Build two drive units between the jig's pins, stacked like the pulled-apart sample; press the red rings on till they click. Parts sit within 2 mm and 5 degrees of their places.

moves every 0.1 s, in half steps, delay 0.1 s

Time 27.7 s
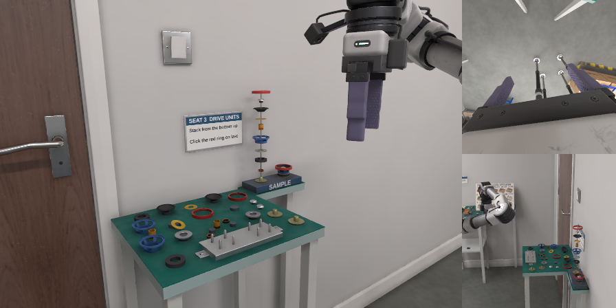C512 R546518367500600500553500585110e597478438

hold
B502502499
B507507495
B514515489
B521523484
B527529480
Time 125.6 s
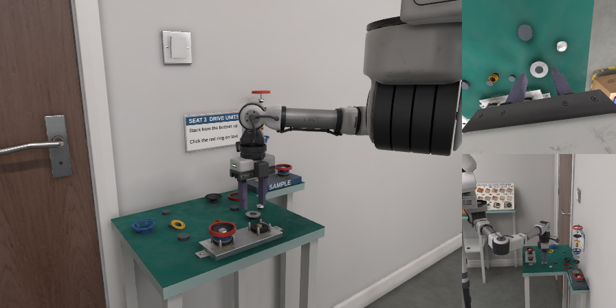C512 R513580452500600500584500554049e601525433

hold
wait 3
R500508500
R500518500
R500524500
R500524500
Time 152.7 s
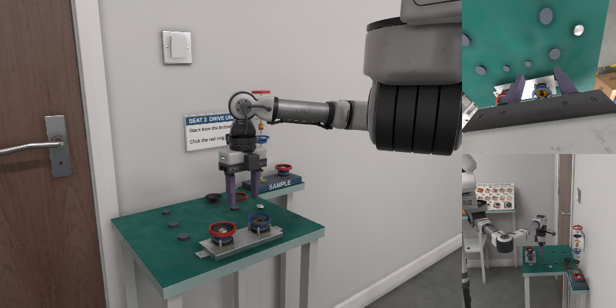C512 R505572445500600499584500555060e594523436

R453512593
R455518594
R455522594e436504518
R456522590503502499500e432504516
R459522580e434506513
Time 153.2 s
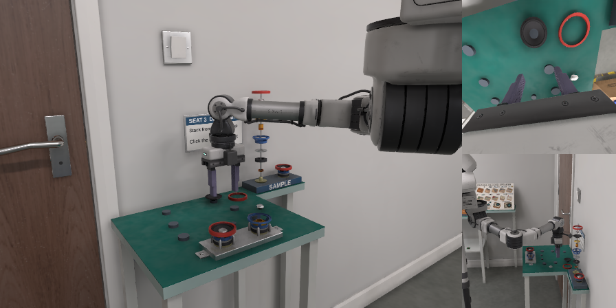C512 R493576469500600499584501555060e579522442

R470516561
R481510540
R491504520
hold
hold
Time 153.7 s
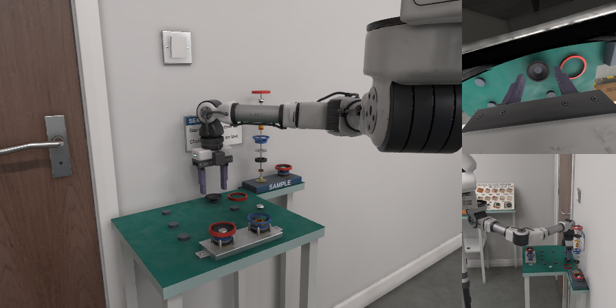C512 R487579483500600499584500554060e567522444

hold
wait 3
R500512496
R499524493
R498524495
R499516497
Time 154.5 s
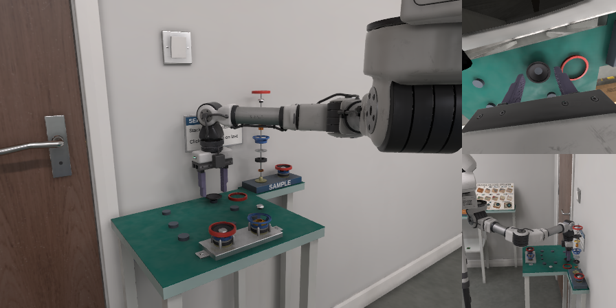C512 R487582482500600500584500554060e567523444

hold
hold
R500500500500498500488
hold
hold
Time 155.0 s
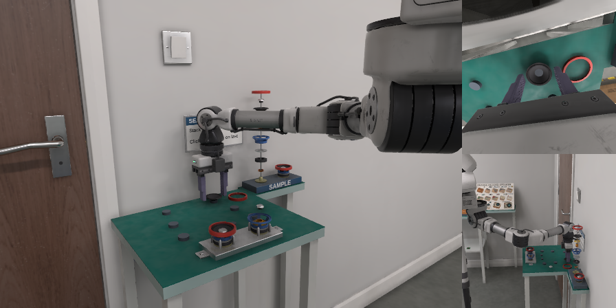C512 R486584482500600500584500554060e567524443

hold
hold
hold
hold
hold
R502486496
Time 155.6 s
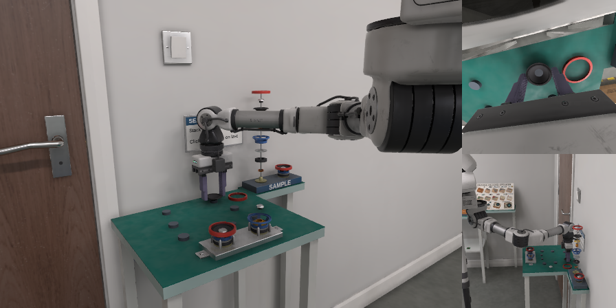C512 R486584482500600500584500555050e567524443

R506468489
R516450470
R528442447
R539456423
R546478409
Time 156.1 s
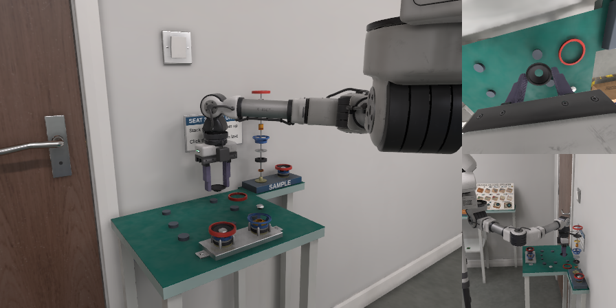C512 R491573474500600501584500555050e573520443

R550494402e570514479
R551500400
R551500400
R551502400
R548502401497500501500
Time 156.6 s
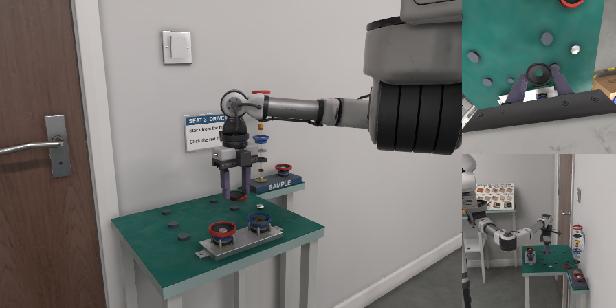C512 R504572449500600501584499555050e591522438

R547500403e549518472
R542500416e543514475
R534504432e531510480
R522514459
R510520481
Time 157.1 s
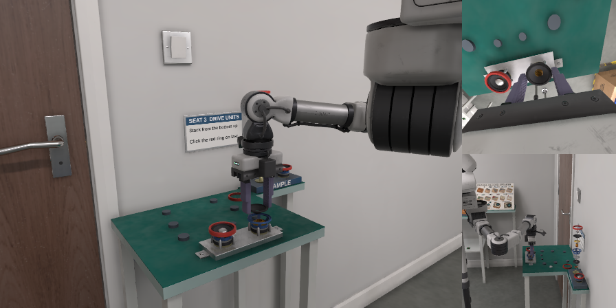C512 R514572428500600501584500555050e603524431

R503514495
R499506497498500499500
hold
R500500500
hold
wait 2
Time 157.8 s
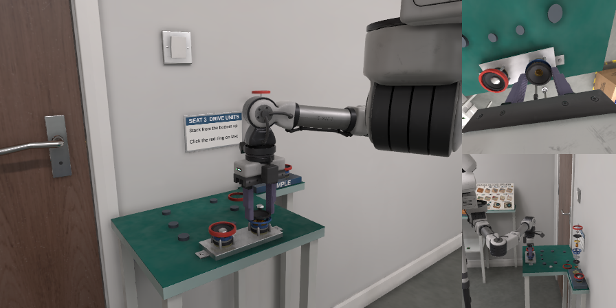C512 R515575426500600500584500555050e604526430

R499504502
R499506502
R500506500
hold
hold
hold
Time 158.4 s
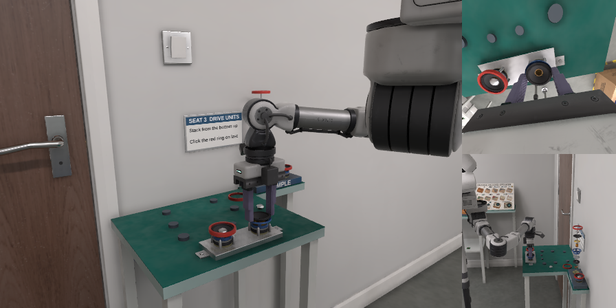C512 R515576426500600500584500555050e604526430

hold
R500500500500500500506
hold
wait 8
R501488503
R500480509500500500474
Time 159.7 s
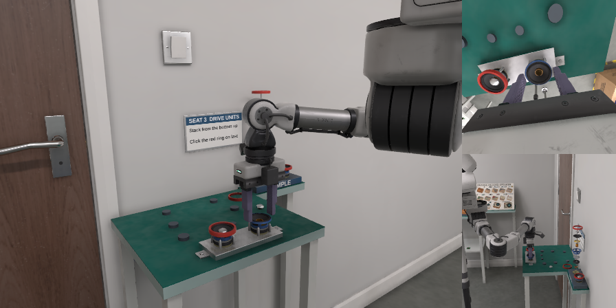C512 R515576426500600500584500555056e604526430

R503482529
R505490550
R507496576
R509500593
R512510601e500502500
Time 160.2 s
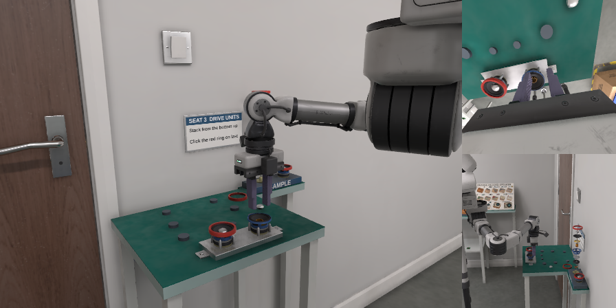C512 R516572437500600500584500555030e605523431

R510518600e494506503
R510526596e488510505
R509530589e487506507
R507528567e487506507
R504518543
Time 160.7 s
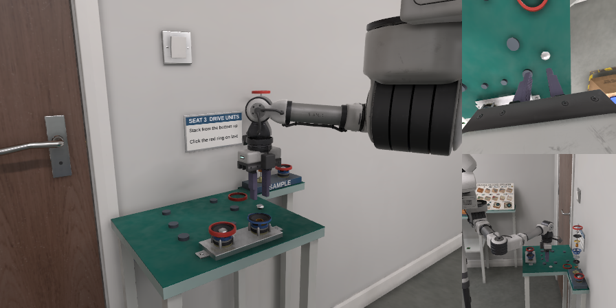C512 R519577462500600499584501555030e603524432

R501508519
hold
hold
hold
R500500500
hold
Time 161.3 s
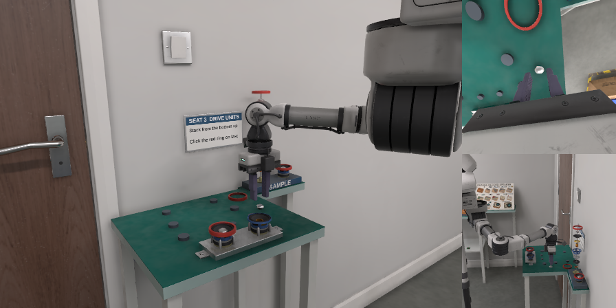C512 R519580468500600499584500555030e602525432

hold
R500510500
R501522498
R501528498
R500526500
R502518501
R500512500
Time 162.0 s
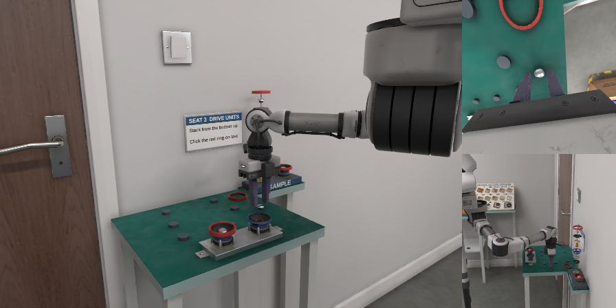C512 R519585467500600499584500555030e602527432

R500506500
hold
hold
R500500500502500501488
hold
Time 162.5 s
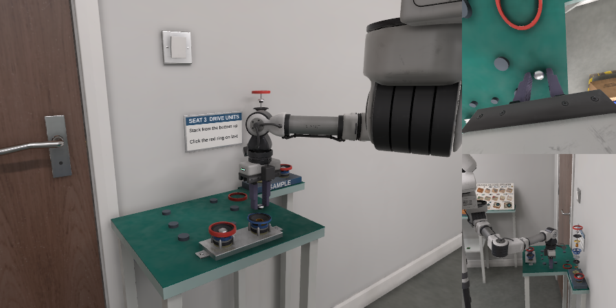C512 R519586467500600500584500555030e602528432

hold
hold
hold
hold
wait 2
R500484496
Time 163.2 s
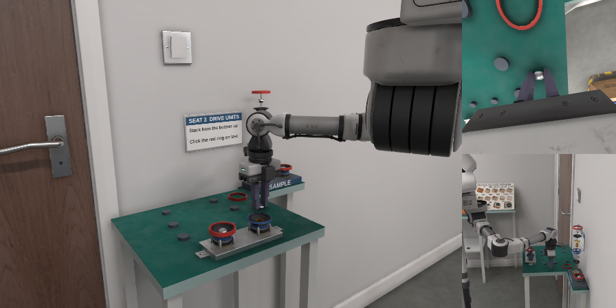C512 R519586467500600500584500555020e602528431

R499464488
R496442464
R493434437e511480497
R491448411
R488472394498500499500
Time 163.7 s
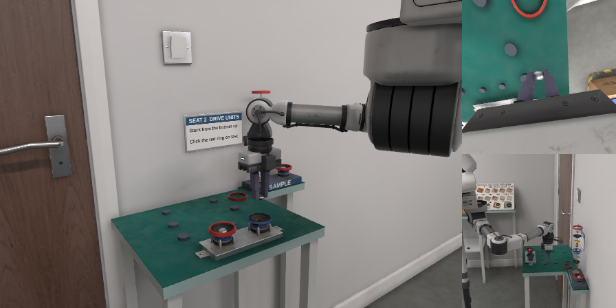C512 R518576460499600501584500555020e604523431

R488490387
R489498390
R490502404
R491504423
R494514452e497518501
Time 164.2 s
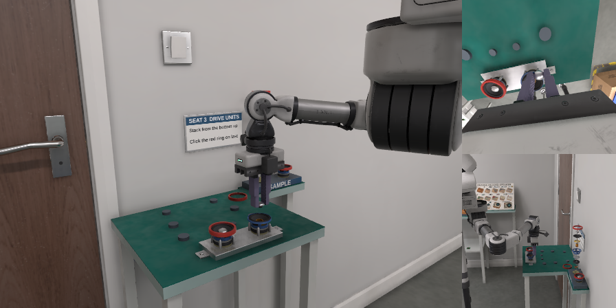C512 R516572433500600501584500555020e605523430

R498520478
R498516495
hold
hold
R500500500
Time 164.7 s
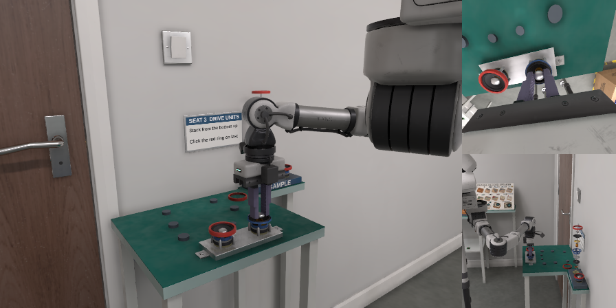C512 R515575426500600500584500555020e604526431

hold
hold
hold
R500504500
R500508500500500500506
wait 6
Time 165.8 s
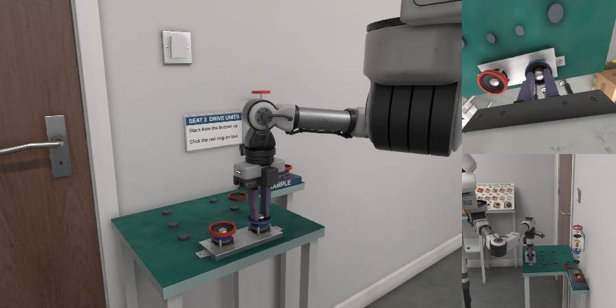C512 R515576426500600500584500555020e604526430

hold
hold
hold
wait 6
R501488503
R500480509500500500540
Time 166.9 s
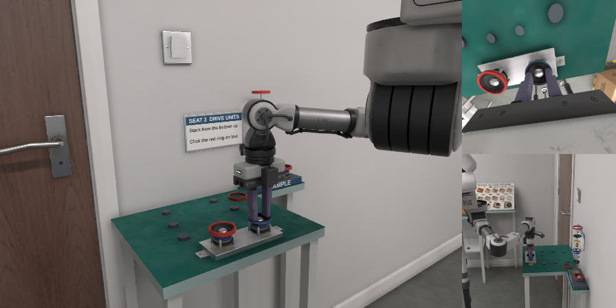C512 R515576426500600500584500555026e604526430

R496482529500500500540
R491490552500500500540
R486496577500502500540
R484500594500502500535
R484500602e474494515
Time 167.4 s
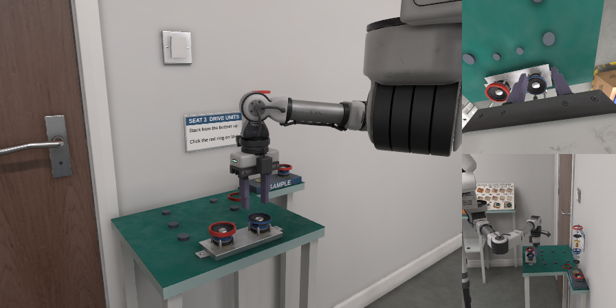C512 R513573439500600500584500554055e602523432

R483502604e471498516
R483508604e466498518
R483512604e463496519
R483516604e458500519
R484520602
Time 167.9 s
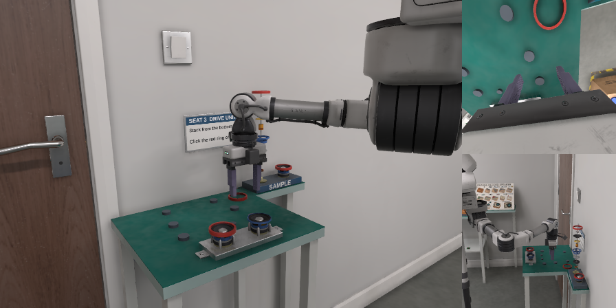C512 R508574466500600499584501554068e594522437

R484522598
R485522592503498499500
R490516570
R493510544
R498504521
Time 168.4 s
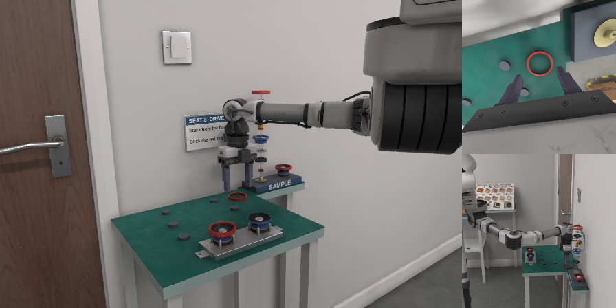C512 R505579488500600499584500555068e582522441

hold
hold
R500500500
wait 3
R500512500
R500524500
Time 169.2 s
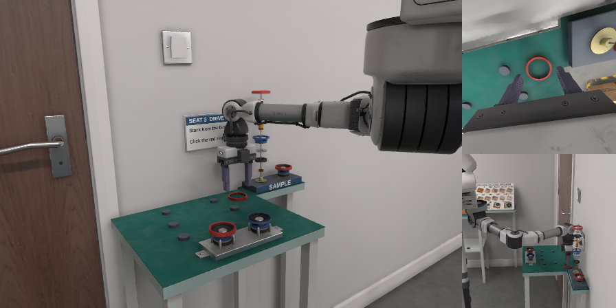C512 R504580490500600500584500555068e580522441

R500532500
R500530500
R501522498
R500514500
R500506500
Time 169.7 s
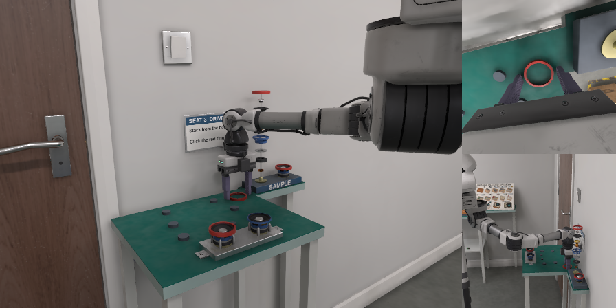C512 R505587490500600500584500555068e580525441

hold
R500500500500500500488
R500500500
hold
hold
hold
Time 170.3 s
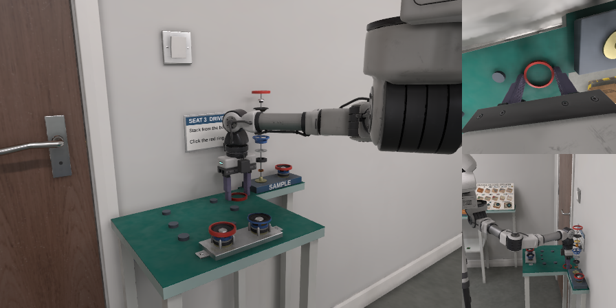C512 R505587490500600500584500555059e580525441

hold
R501490498500500500497
R501476494
R503452481
R505434462e528478494
R508426438
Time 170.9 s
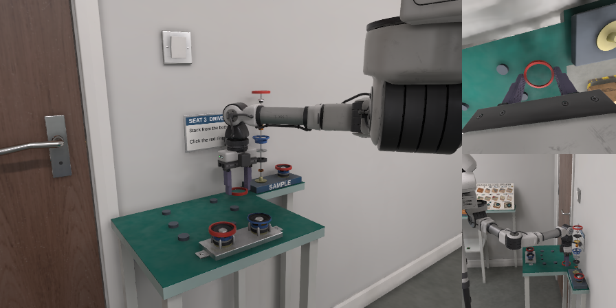C512 R505580487500600500584500555058e581523441

R513430421
R515448413
R514470410
R513490407
R514502406
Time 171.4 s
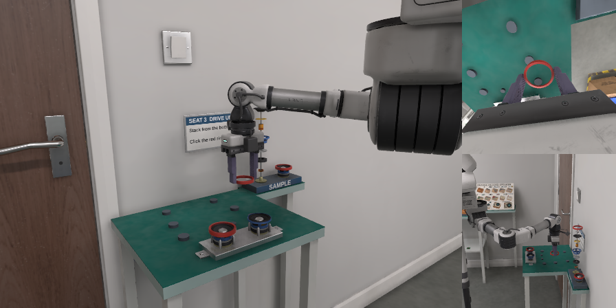C512 R508566466500600501584499555058e592518438

R516514406e534520482
R516520406497502501500e530524482
R515522408e526526482
R514522410
R512522414
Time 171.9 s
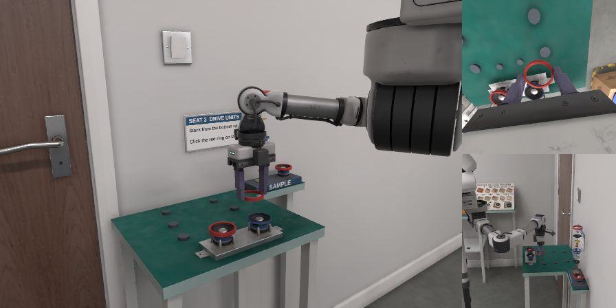C512 R512570442500600501584500554058e601522433

R512520422
R510514444
R505508464
R502504483
hold
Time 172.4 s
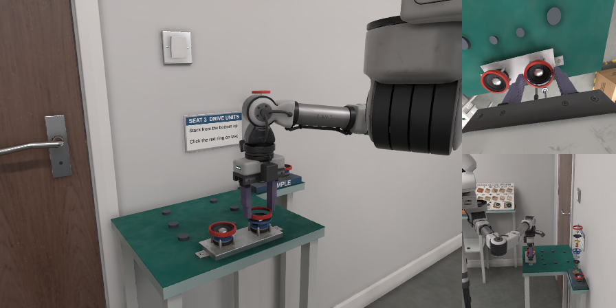C512 R515574427500600500584500554058e604525431

hold
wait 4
R500506500
R500510500
R500510500
R500508500
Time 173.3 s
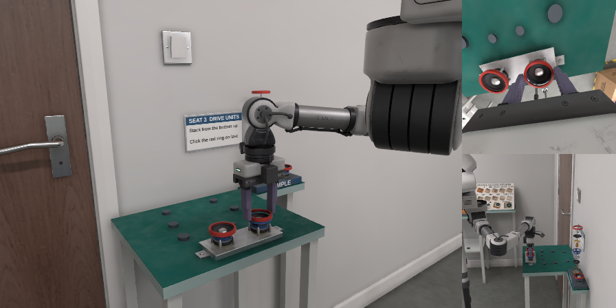C512 R515575426500600500584500554058e604525431

hold
hold
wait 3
R500500500500498500507
hold
R500500500500500500500
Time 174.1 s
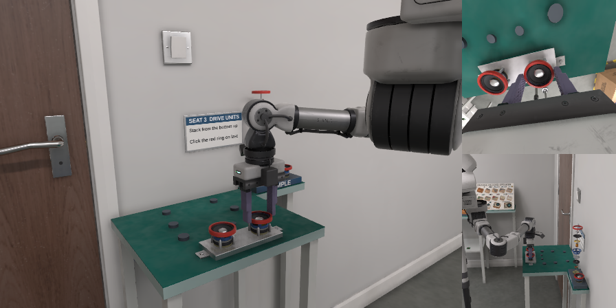C512 R515576426500600500584500554058e604526430

hold
hold
hold
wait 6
R500488500
R500480500500500500479
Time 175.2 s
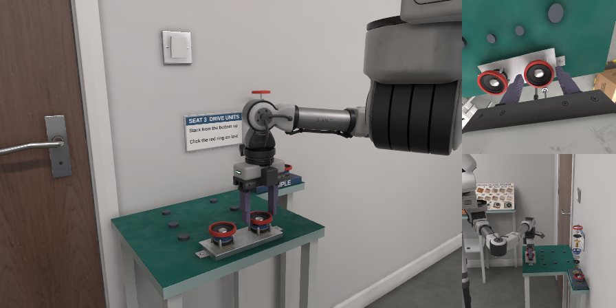C512 R515576426500600500584500554065e604526430

R500484500
hold
hold
hold
R500504500
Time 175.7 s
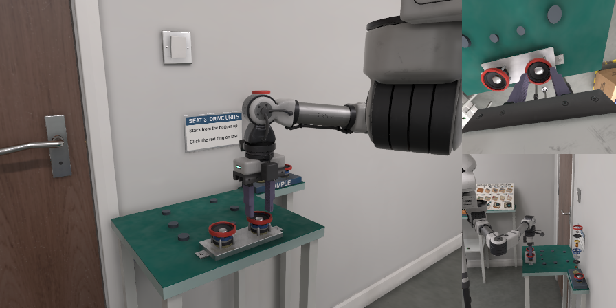C512 R515573426500600500584500554044e604524431

R500510500
R500512500
R500512500
R500512500
R500516500e502518496
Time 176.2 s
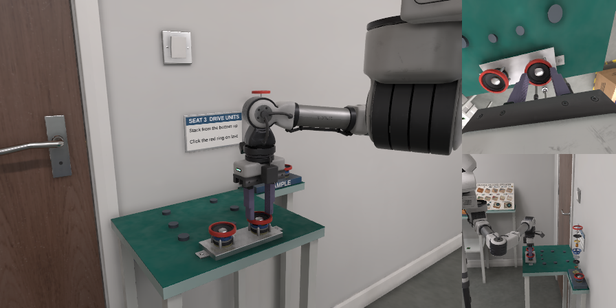C512 R515575426500600500584500554044e604525431

R500520500e502518496
R500522500
R500522500
hold
hold
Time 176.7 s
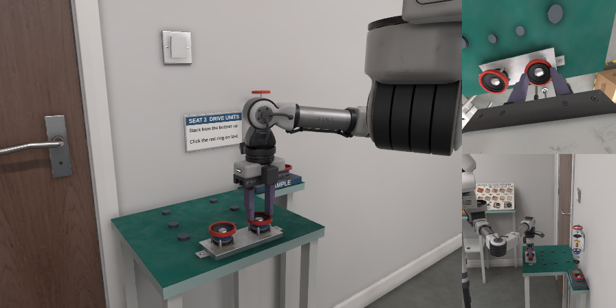C512 R515575426500600501584500554044e604526430

R500512500
R500500500
R500474500
R501446498e502450508
R503424486e504422509
R502418471500500500536e498428508
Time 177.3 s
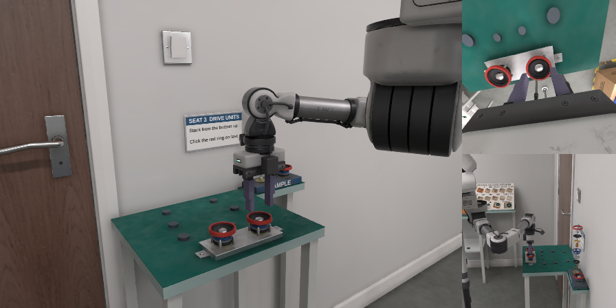C512 R515568426500600500584500554044e604522431

R501424455
R503436447
R504456454e492462502
R503474470e496464500
R501490485e498480499
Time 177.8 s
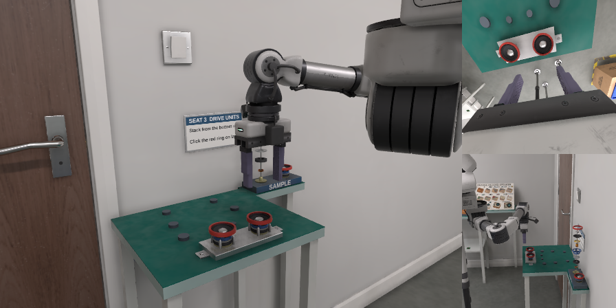C512 R515551415500600501584500554076e603507433

hold
hold
hold
hold
hold
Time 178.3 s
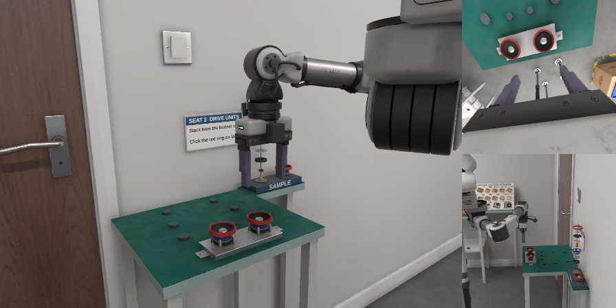C512 R516551414500600500584500554080e603505433

hold
hold
hold
hold
hold
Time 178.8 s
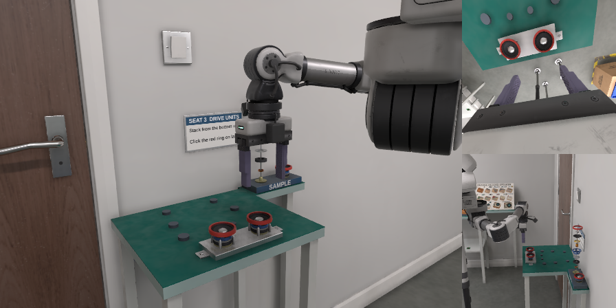C512 R516551414500600500584500554080e603505433

done
